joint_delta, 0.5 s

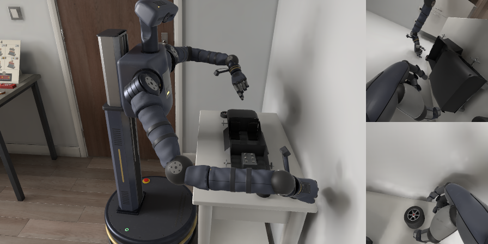R joints 42 44 -22 61 90 -63 -1, 654 -349 71, -2 67 -74, 100 3 0, 45, tips 15 6 124, 15 88 125, 6 44 75, -10 40 66, -22 40 60. L joints 34 76 -37 115 123 -48 -85, 469 234 152, 44 -30 -85, 8 95 -29, 45, tips 15 -6 125, 15 -88 126, 6 -43 75, -10 -40 66, -21 -39 60. Torso joints 570. Base. Camera 365 -1153 758, -13 86 -49, 99 15 0

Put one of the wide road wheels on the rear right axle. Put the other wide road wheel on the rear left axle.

R498501501502499502504501t500500500i500500500m500500500r500500500l500500500 L306577552489626636025501t500500500i500500500m500500499l501500499 B500500500
